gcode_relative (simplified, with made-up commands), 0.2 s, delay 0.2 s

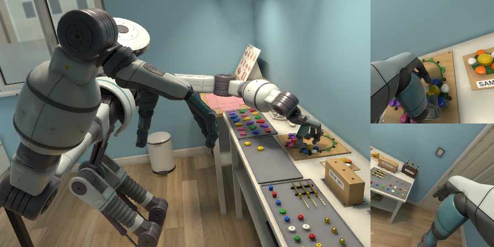R 475 -702 1300, 0 0 -100, 100 0 0, 119, tips 21 -14 152, 30 130 154, 6 130 155. L 898 22 885, 0 -2 -100, -82 -57 1, 20, tips 24 -30 134, 25 -86 136, 9 -54 93. Camera 611 -1231 1546, -19 91 -37, 98 15 -13

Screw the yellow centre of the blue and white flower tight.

T1 G91 G1 X-0.1 Y0.0 Z0.0
T2 G91 G1 X-1.7 Y-1.3 Z-3.2 A0.2 B-0.2 C13.0 S18.0
T2 M100 (thumb) -0.1 -2.3 0.0
T2 M100 (index) 0.2 1.4 0.1
